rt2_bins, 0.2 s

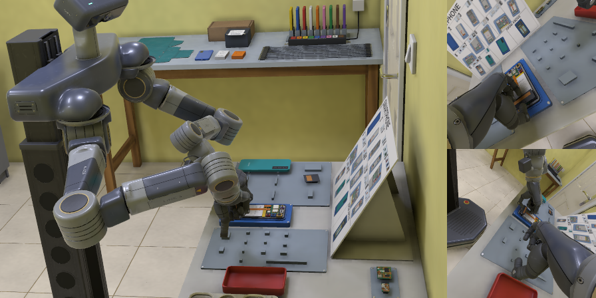R 415 -256 89, 0 0 -100, -2 100 0, 28, tips 16 17 107, 16 77 108, 6 44 74, -10 40 66, -21 39 59. L 394 -33 22, 3 0 -100, -100 3 -3, 10, tips 17 -29 106, 18 -63 108, 7 -43 70, -10 -41 62, -22 -40 56. Base. Camera 700 -1602 895, -19 90 -40, 98 17 -8

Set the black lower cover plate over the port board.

0 128 128 128 128 128 128 180 128 128 128 128 128 128 128 128 128 128 128 128 128 128 128 125 128 126 128 128 128 233 128 128 128 128 128 128 128 128 128 128 128 128 128 128 128 128 128 128
